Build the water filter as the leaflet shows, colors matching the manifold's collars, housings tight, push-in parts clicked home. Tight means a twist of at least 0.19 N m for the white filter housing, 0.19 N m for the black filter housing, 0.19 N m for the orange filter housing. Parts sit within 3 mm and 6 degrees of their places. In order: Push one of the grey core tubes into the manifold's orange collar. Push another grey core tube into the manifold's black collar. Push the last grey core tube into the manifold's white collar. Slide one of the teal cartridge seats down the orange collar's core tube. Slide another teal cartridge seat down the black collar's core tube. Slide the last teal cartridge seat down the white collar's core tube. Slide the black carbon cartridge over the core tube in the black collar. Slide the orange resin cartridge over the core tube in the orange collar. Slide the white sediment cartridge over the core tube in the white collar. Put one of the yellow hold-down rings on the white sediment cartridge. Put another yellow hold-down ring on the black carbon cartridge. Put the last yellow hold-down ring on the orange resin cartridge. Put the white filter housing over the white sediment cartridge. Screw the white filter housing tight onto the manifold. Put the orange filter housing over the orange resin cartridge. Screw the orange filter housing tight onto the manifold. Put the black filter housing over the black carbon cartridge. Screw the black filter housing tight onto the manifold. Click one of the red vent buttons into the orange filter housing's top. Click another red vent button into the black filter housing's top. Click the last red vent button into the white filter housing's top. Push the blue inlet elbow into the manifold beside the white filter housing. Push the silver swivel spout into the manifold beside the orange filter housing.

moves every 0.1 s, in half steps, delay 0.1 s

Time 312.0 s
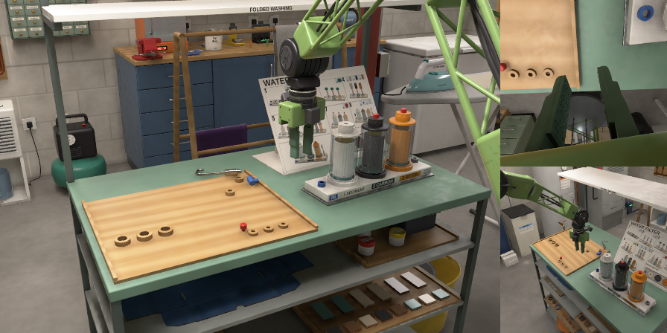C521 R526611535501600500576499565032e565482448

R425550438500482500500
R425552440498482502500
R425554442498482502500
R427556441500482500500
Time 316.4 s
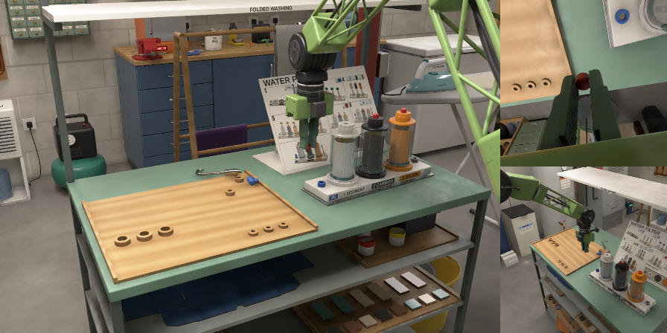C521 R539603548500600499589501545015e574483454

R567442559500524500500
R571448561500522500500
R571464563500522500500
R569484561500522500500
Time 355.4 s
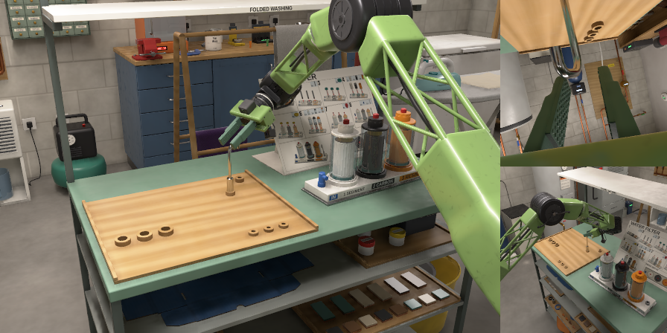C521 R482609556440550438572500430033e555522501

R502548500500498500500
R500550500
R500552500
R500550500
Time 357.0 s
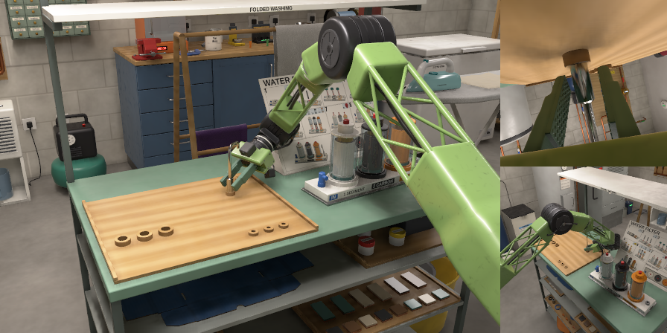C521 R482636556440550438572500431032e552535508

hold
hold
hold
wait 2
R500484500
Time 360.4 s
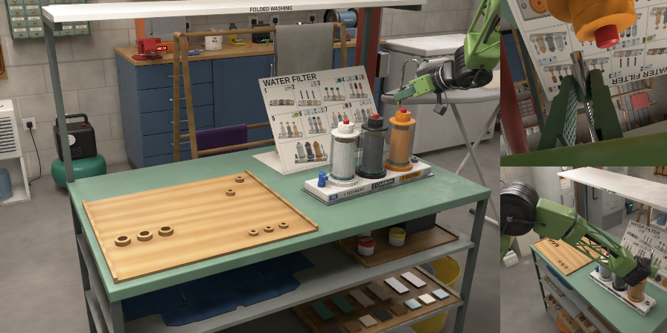C521 R608589610447551567421499438017e624489476

R591558482493536495500
R557584486496530496500
R521604494498526498500
R496612504504518500500
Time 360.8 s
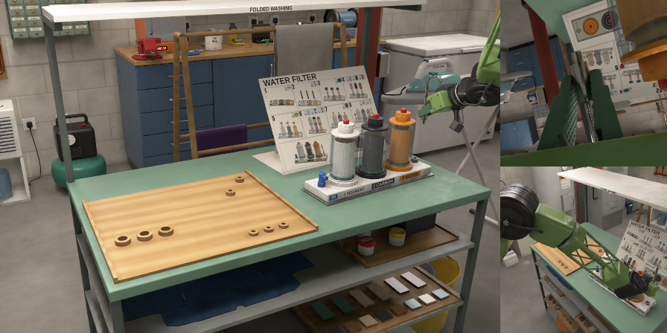C521 R625603607465554576409499459017e628489476

R487604507508510501500
R489586507508506501500
R492562505504504502500
R496532500502502502500
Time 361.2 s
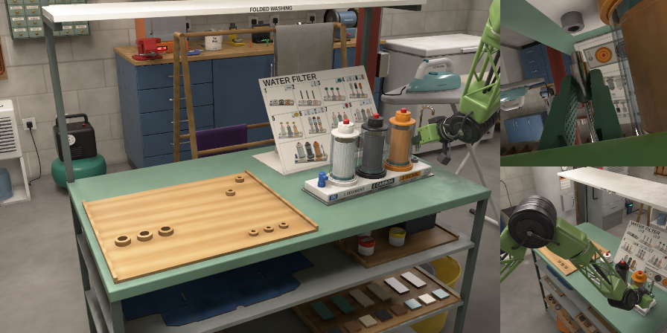C521 R622624609471550581406500466017e628500489

hold
hold
hold
R500502500
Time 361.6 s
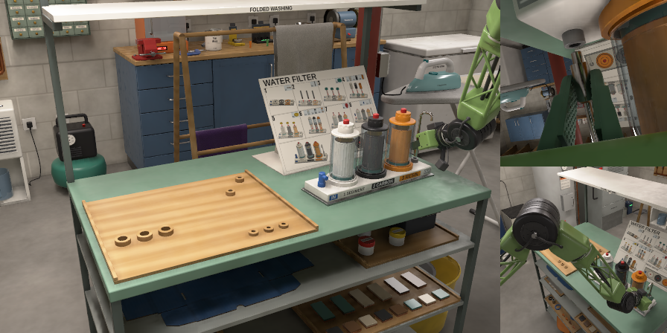C521 R622626609471550582406500466017e628501490

R500504500
R500510502498502500500
R500512502
R500510500500502500500
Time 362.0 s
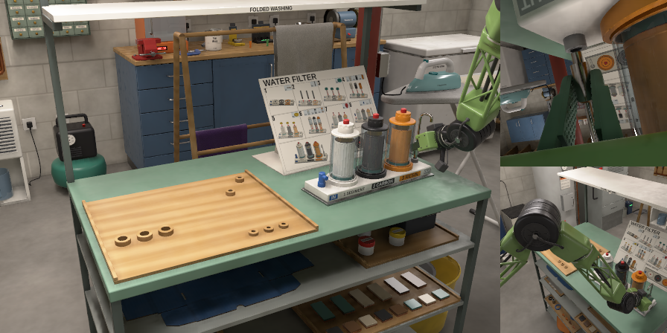C521 R622627609471550581406499467017e628502490

R500510500
R500512500
R500512500
R500510500
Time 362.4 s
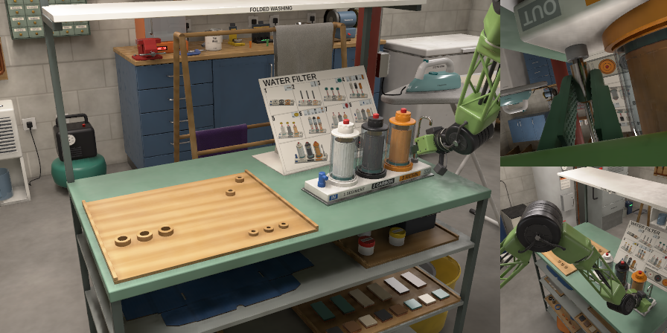C521 R622630609472550582405500468017e628504492

R500510500
R500512500
R500516500
R500502500500500500500
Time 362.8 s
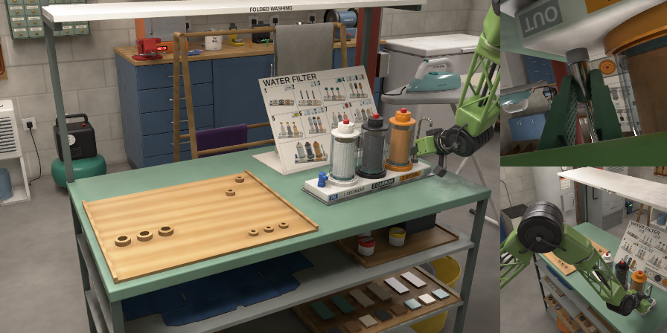C521 R622630609472549582405500468017e628504492

R500500502498500500500
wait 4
R500498500
R500496500
hold
hold
hold
R500498502498500500510
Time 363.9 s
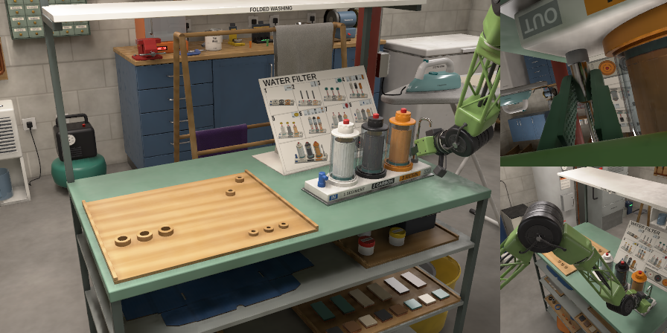C521 R622630609472550582405500468017e628504492

R500500502498500500513
R500502500
R500498498500500500500
R502476496
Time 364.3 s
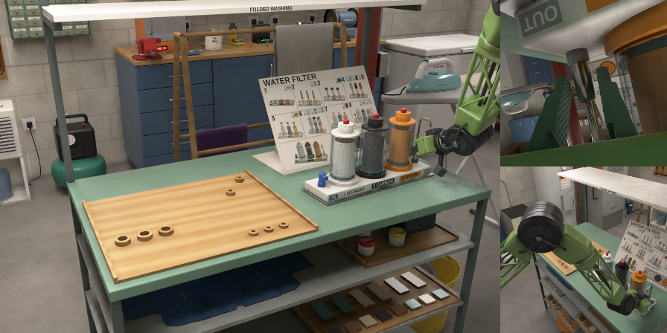C521 R622630609472550582405499468030e628504492

R503452494
R503434490
R503428488
R505422487
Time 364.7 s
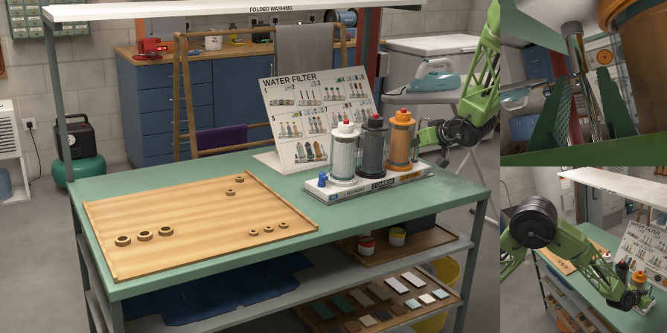C521 R623620608472550582405500468030e627496484

R505420489
R505422489
R505422491
R509422511
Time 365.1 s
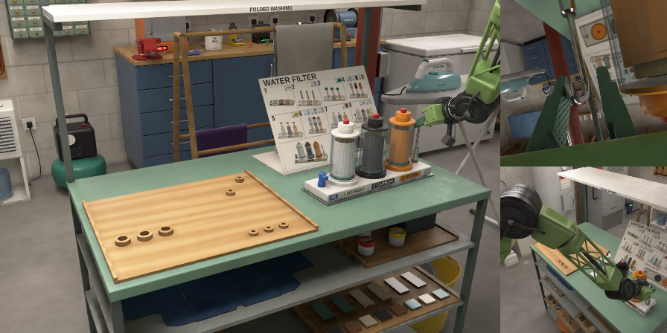C521 R624605605472550582405500468030e626489476

R509426529498500498540
R498440518492500497540
R483452494485500496540
R478458482483500496540
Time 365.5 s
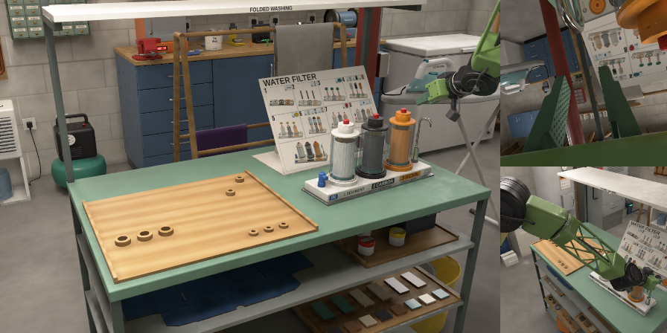C521 R624589608473554580405500468046e623482468

R480462482483500496540
R480464482485500494537
R480464482485500494500
R482466480483500496500
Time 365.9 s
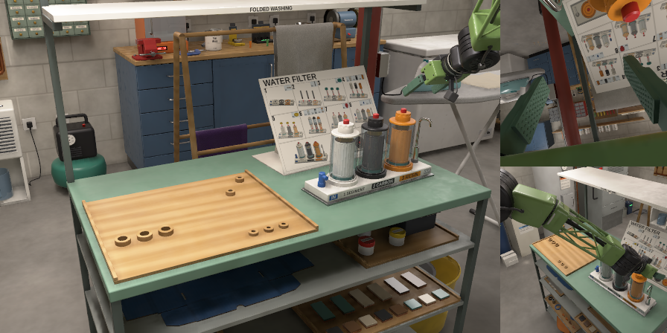C521 R620581605474563574405499468096e620478463

R482466480483500496500
R480462480483500494500
R478460478483500494500
R480462478483500494500
